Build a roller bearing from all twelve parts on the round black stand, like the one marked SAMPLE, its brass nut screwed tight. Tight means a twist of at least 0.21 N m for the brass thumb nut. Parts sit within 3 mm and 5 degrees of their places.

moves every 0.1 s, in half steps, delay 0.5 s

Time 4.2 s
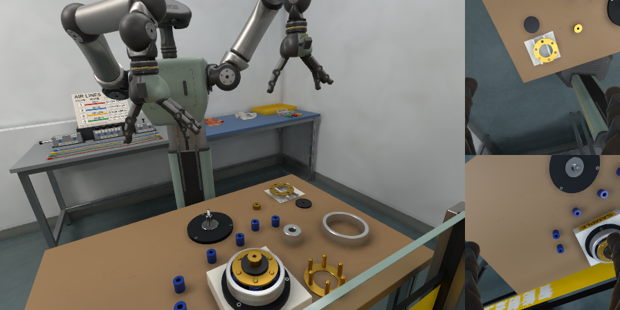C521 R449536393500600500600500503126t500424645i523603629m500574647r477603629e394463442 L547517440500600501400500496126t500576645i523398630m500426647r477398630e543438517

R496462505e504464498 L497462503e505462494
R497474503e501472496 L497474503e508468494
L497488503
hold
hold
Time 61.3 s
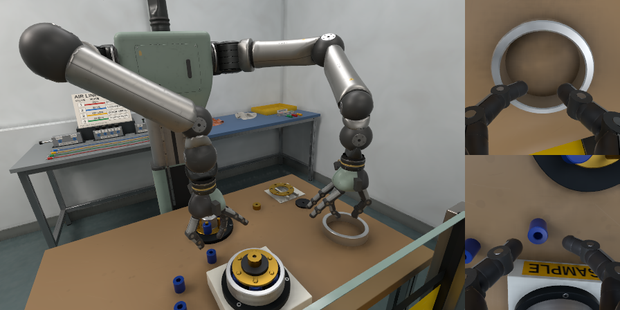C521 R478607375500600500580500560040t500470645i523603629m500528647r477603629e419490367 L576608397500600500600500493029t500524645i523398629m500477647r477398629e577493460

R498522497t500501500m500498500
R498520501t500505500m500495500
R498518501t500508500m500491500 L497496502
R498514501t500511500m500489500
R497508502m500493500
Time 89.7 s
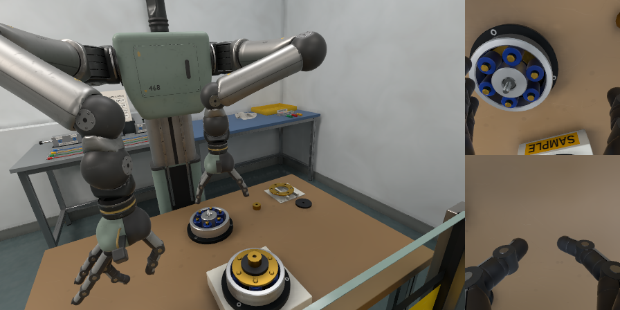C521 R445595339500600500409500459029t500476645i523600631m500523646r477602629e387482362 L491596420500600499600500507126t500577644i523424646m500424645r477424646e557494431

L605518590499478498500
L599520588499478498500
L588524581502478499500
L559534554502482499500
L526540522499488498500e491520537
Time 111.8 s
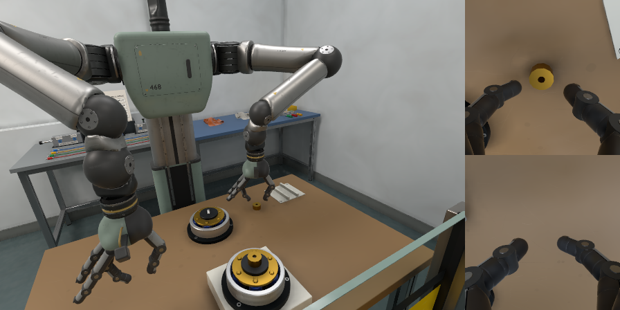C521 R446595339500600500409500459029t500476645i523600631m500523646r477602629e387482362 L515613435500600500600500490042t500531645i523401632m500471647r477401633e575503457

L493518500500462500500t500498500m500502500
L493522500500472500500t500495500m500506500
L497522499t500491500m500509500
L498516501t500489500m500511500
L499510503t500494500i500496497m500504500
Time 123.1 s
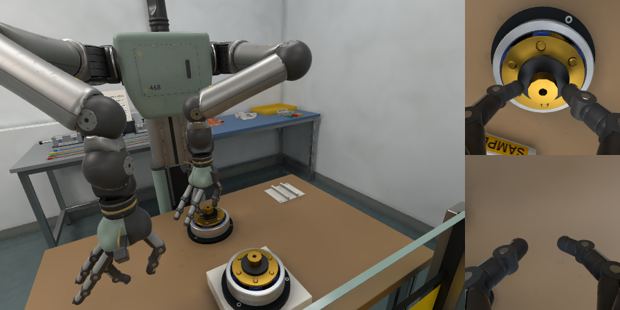C521 R445595339500600500409500459029t500476645i523600631m500523646r477602629e387482362 L474603409500600500546500589034t500527645i523398629m500475647r477397629e540502419

L499498503500526500500t500476490m500532483r500506505
L499498503500574500500t500478491i500506505m500530485r500506505
L499498503500606500500t500478491i500506505m500531485r500506505
L499498503500616500500i500507505m500530485r500506505e494472494
L499498503499618498500i500507505r500507505
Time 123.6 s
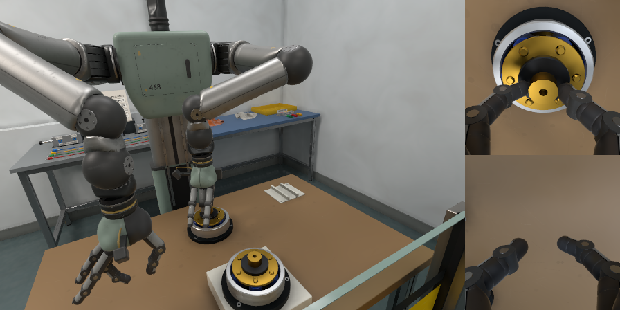C521 R445595339500600500409500459029t500476645i523600631m500523646r477602629e387482362 L474604409500600500517500599024t500523644i523398630m500481646r477398630e540502419

L501498502499618498500t500479492i500506504m500530486
L502498503502616499500i500506504e492472493
L502498503502618499500m500529486r500502501
L501498502499620498500t500480492r500502501
L501498502499618498500r500502501e487470494
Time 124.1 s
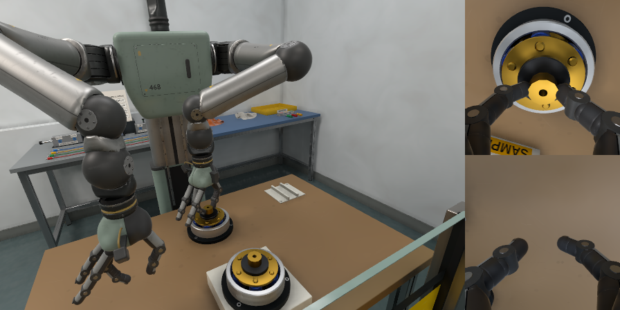C521 R445595339500600500409500459029t500476645i523600631m500523646r477602629e387482362 L474604409500600500583500556022t500522644i523408638m500481646r477407638e538497417

L502498503499618498500t500481493r500503502
L501498502499618498500m500528487r500504502
L501498502501620497500e483474494
L501498502501618497500
L501498502500618500500t500482493r500502501e481468495
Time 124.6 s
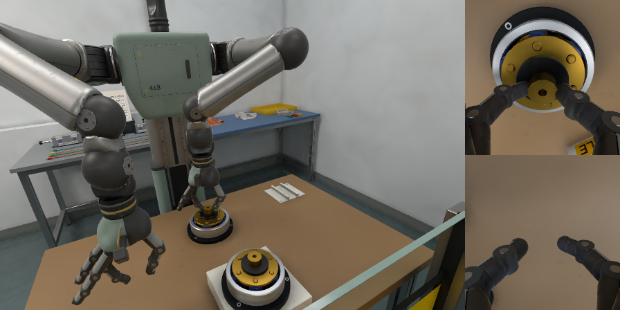C521 R445595339500600500409500459029t500476645i523600631m500523646r477602629e387482362 L474604409500600500581500442022t500521644i523415642m500481646r477413641e535490415

L503498501500618500500m500527488r500503501
L503498501500620500500
L501498502499618498500r500503501e475470496
L501498502497620499500
L501498502500620500500e496490500
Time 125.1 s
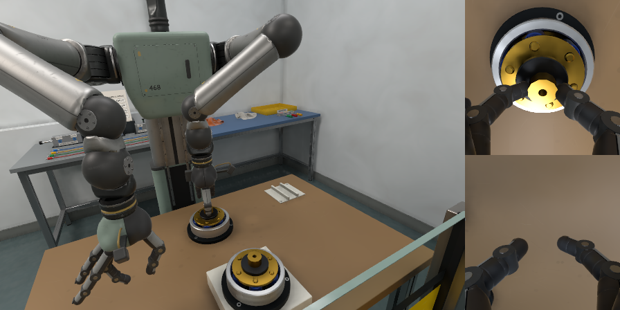C521 R445595339500600500409500459029t500476645i523600631m500523646r477602629e387481362 L474604410501600500496500400023t500521644i523415643m500481646r477417643e530482414

L500498500500618500500
L500498500500618500500e497496499
L500498500500620500500e500498500
L500498500500618500500t500483493m500526488r500501501e508506502
L500498500500618500500t500491497m500514495r500501500e505504501
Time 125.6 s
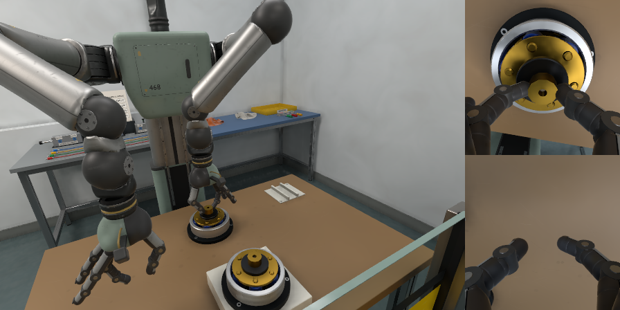C521 R445595339500600500409500459029t500476645i523600631m500523646r477602629e387482362 L474604410501600500408500460023t500521644i523415643m500481646r477421644e524476413

L499498503500616500500t500499500m500501500r500500499
L499498503500592500500t500501500m500499500r500499500
L499498503500544500500r500499500
Lm500500499
Lt500501500m500499500
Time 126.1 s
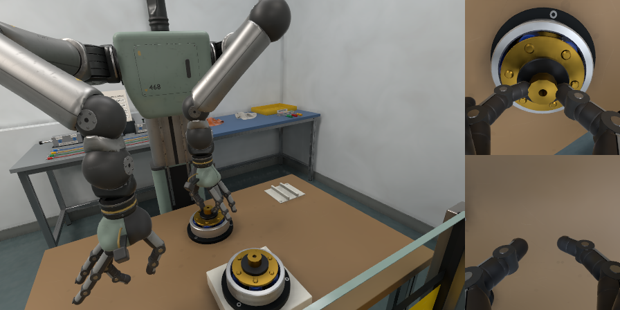C521 R445595339500600500409500459029t500476645i523600631m500523646r477602629e387482362 L474604410500600500423500564023t500522644i523415643m500481646r477421645e524476413

Lt500504500i500499499m500496500r500499499
Lt500506500i500491494m500494500r500488493
Li500490493m500496500r500484491
Lt500502500i500489492r500484490
L499498503498474501500i500490492r500488491
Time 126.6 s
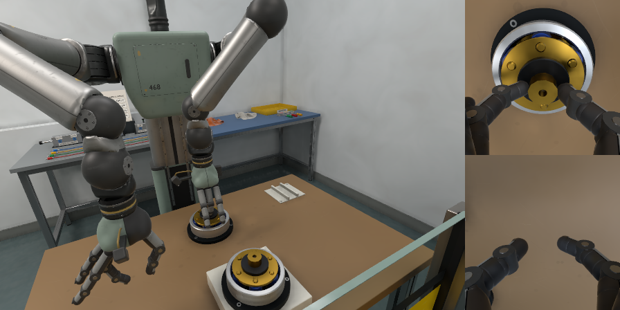C521 R445595339500600500409500459029t500476645i523600631m500523646r477602629e387482362 L474604409500600500466500594028t500524645i523415643m500478646r477421645e522473413

L501498502498428501500t500499500i500492493r500492493
L501500502500394500500e540546505
L501500502500382500500r500497497
L502500503500380500500i500498499
L501498502498380501500
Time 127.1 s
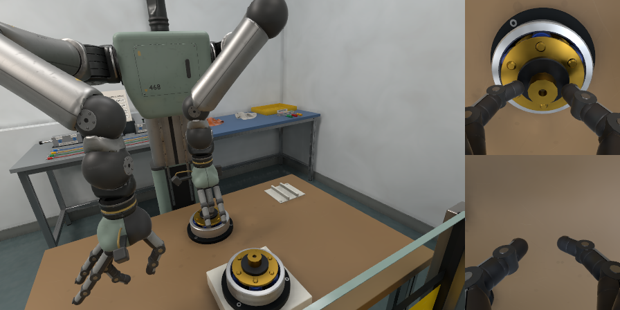C521 R445595339500600500409500459029t500476645i523600631m500523646r477602629e387482362 L474604410500600500464500593038t500529645i523405635m500474647r477405635e523474413

L498498501498382501500
L499500503500382500500r500500501
L499500503500380500500
L501498502498382501500r500500501
L501498502498382501500
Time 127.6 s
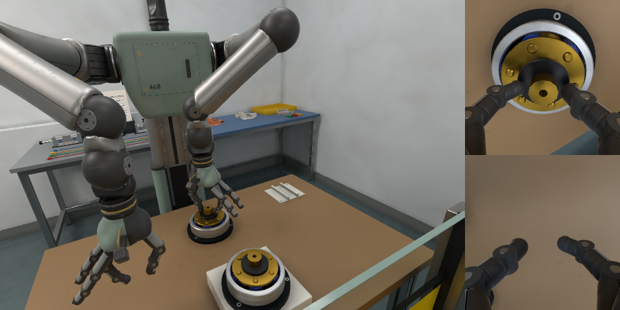C521 R445595339500600500409500459029t500476645i523600631m500523646r477602629e387481362 L474604410500600500402500519037t500528645i523397629m500474647r477398629e531484414

Re504504500 L500500504500382500500e513524506
L499500503500380500500r500499499
L498498501498380501500r500498498e506512503
L501498502498380501500
L501498502501382502500e508520507
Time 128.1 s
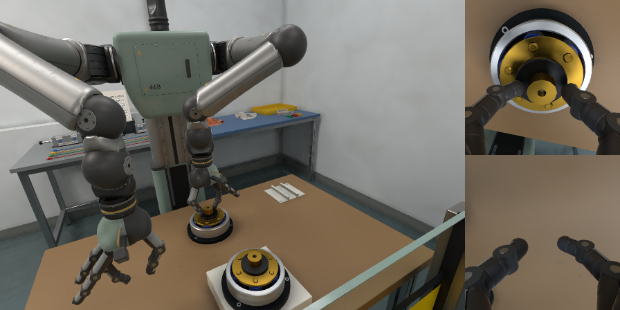C521 R445595339500600500409500459029t500476645i523600631m500523646r477602629e387481362 L474604409500600500439500421037t500528645i523397629m500474647r477398630e536493416

L500500504501382502500
L499500503498380501500
L501500502500382500500r500497497e504510502
L501498502500384500500e499494498
L499498503500382500500e498486497
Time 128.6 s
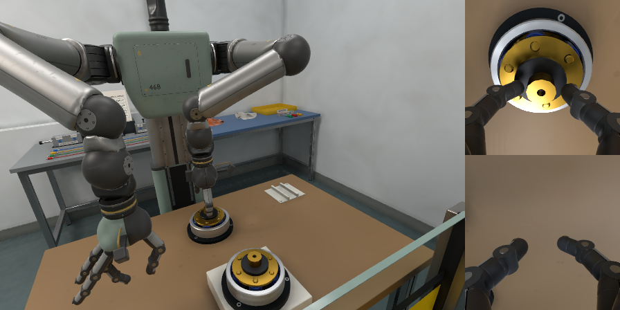C521 R445595339500600500409500459029t500476645i523600631m500523646r477602629e387482362 L474604409500600500544500410037t500528645i523397629m500474647r477399631e539498418

L499498503498382501500
L499498503498380501500e503500501
L499500503499382503500e500496500
L501498502501382502500t500497500m500503500r500498498
L501498502501382502500t500495500m500505500e506516506
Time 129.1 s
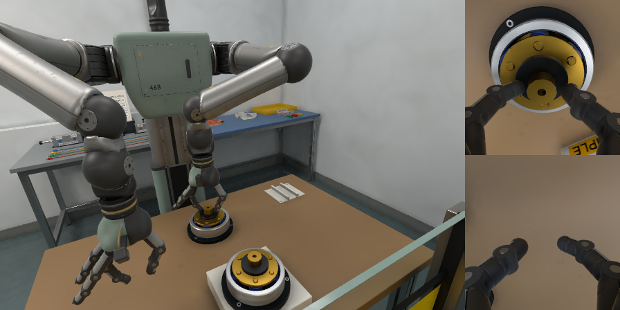C521 R445595339500600500409500459029t500476645i523600631m500523646r477602629e387482362 L474604409500600500600500499037t500528645i523397629m500474647r477399631e539500418

L500500504500408500500t500495500
L499500503498454501500t500495500m500505500
Lt500495500m500505500
Lt500499500m500501500
Lt500490497i500502501m500514495r500499499
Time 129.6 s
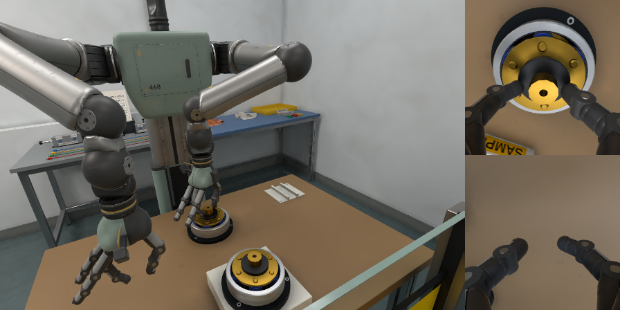C521 R445595339500600500409500459029t500476645i523600631m500523646r477602629e387482362 L474604409500600500545500589034t500527645i523397629m500475647r477400631e540502419

L501498502499526498500t500482493i500505504m500527488r500502502
L501498502499574498500t500478490i500506505m500531484r500505504
L499498503502606499500t500480492i500506505m500529486r500507505e494478494
L499498503502618499500t500479492i500506505r500507505
L501498502499620498500t500480492i500507505m500529487r500507505e491468492
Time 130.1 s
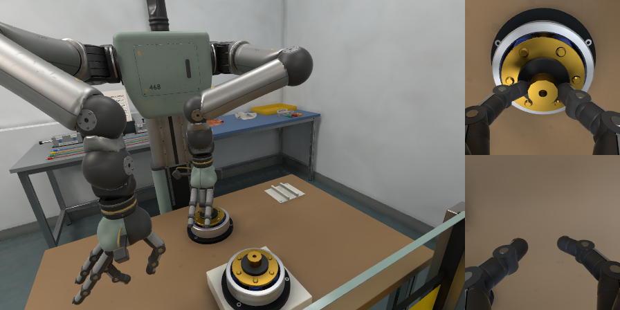C521 R445595339500600500409500459029t500476645i523600631m500523646r477602629e387482362 L474604410500600500515500599026t500523645i523397629m500479647r477400632e540503419

L501496502499618498500i500507504r500507504
L501496502500618500500i500507504m500528487
L501498502502618499500i500507504r500504502e493474495
L501498502499618498500t500481492i500507504r500505503
L501496502499618498500t500481493i500507504r500506503e484470493
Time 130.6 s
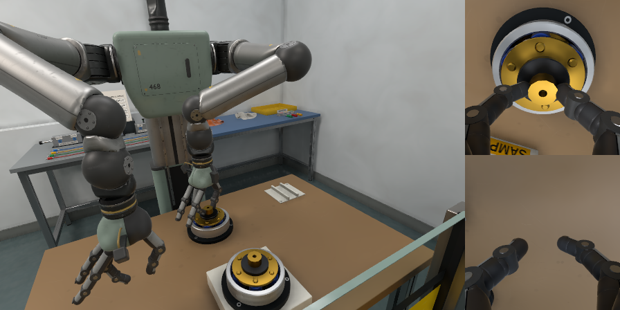C521 R445595339500600500409500459029t500476645i523600631m500523646r477602629e387482362 L474604410500600500582500557023t500522644i523406636m500481646r477408638e538497417

L501498502499618498500
L501498502499620498500i500504502m500528488
L501496502501618497500t500482493r500503501e477468492
L501498502501618497500
L500498500500620500500
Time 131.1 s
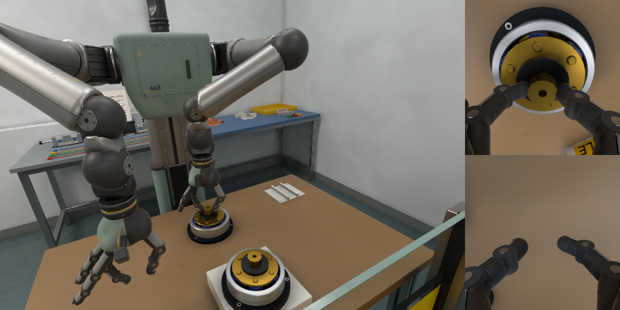C521 R445595339500600500409500459029t500476645i523600631m500523646r477602629e387482362 L474604410500600500588500453023t500521644i523417643m500481646r477417643e535490416

L500498500500618500500i500501500m500527488e479470496
L501498502500620500500t500483493m500526488
L501498502499618498500m500526489
L501498502500618500500e475470496
L501498502500616500500
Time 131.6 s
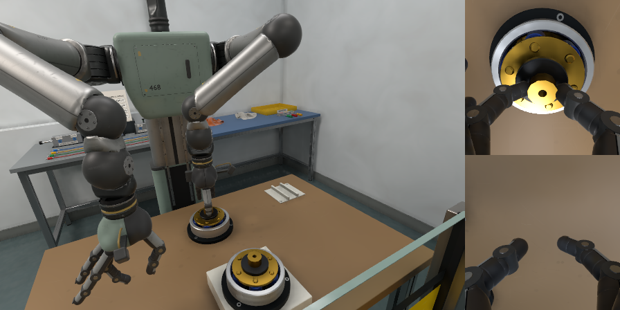C521 R445595339500600500409500459029t500476645i523600631m500523646r477602629e387482362 L474604410501600500497500400023t500521645i523421645m500481646r477422645e530483414

L501498502498618501500e496492500
L501498502500618500500e503498501
L501498502500620500500e505506501
L501498502500618500500
L501498502500618500500t500491497m500514495
